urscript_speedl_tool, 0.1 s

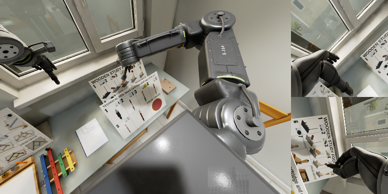R -92 346 440, 31 82 47, -83 0 55, 7, tips 15 30 104, 18 51 105, 4 48 105, -8 28 88, -14 28 74. L -362 269 294, 0 100 0, 59 0 -81, 81, tips 13 10 103, 18 -89 104, 3 -90 105, -11 -90 102, -24 -88 86. Base. Head -36 55. Camera 712, 0 82 57, 100 0 0

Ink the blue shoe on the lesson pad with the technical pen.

speedl(in_tool([0.000, 0.000, 0.000, 0.00, 0.00, 0.00]), a=5) # right
rq_move(255) # right
set_thumb([0.000, 0.000, 0.000]) # right
set_index([0.000, 0.000, 0.000]) # right
set_middle([0.000, 0.000, 0.000]) # right
set_ring([0.000, 0.000, 0.000]) # right
set_little([0.000, 0.000, 0.000]) # right
speedl(in_tool([0.000, 0.000, 0.000, 0.00, 0.00, 0.00]), a=5) # left
rq_move(0) # left
set_thumb([0.000, 0.000, 0.000]) # left
set_index([0.000, 0.000, 0.000]) # left
set_middle([0.000, 0.000, 0.000]) # left
set_ring([0.000, 0.000, 0.000]) # left
set_little([0.000, 0.000, 0.000]) # left
set_base([-0.080, 0.298, 0.07])
set_head([0.00, 0.00])
